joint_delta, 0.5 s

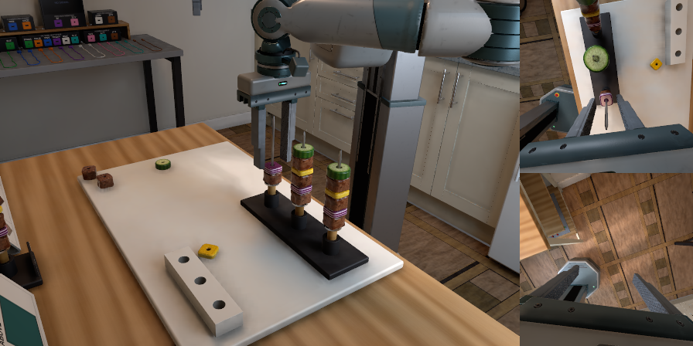R joints -19 128 24 123 -58 72 -130, 450 -368 294, 0 0 -100, -14 -99 0, 128. L joints 92 92 -92 123 -90 90 -38, 397 521 132, 0 0 -100, 94 35 0, 49. Torso joints 724. Base. Camera 591 1272 496, -20 -87 -46, -98 21 1

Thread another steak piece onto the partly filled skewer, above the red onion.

R499500500499500500500500 L569438613450598660537500 B500500500
